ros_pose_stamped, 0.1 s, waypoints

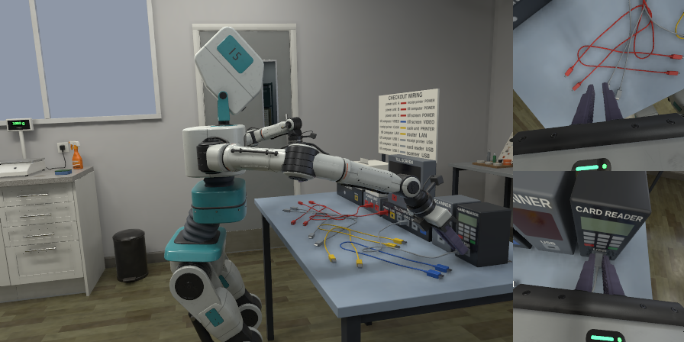R 755 -355 47, 66 11 -75, 17 -99 1, 16. L 389 313 144, 11 -2 -99, -21 -98 0, 18. Base. Camera 190 -1325 444, -1 99 -15, 100 0 -5
right_pose: {position: {x: 0.7547, y: -0.3547, z: 0.0466}, orientation: {x: -0.931, y: -0.082, z: -0.355, w: 0.028}}
right_gripper: {position: 0.0158}
left_pose: {position: {x: 0.3887, y: 0.3134, z: 0.1436}, orientation: {x: 0.993, y: -0.106, z: 0.054, w: 0.006}}
left_gripper: {position: 0.0177}
base: {forward: 0.0000, left: 0.0000, turn_left: 0.000}

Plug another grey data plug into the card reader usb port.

right_pose: {position: {x: 0.7527, y: -0.3547, z: 0.0469}, orientation: {x: -0.929, y: -0.081, z: -0.360, w: 0.030}}
right_gripper: {position: 0.0258}
left_pose: {position: {x: 0.3890, y: 0.3128, z: 0.1438}, orientation: {x: 0.993, y: -0.106, z: 0.054, w: 0.006}}
base: {forward: -0.0003, left: 0.0000, turn_left: -0.001}
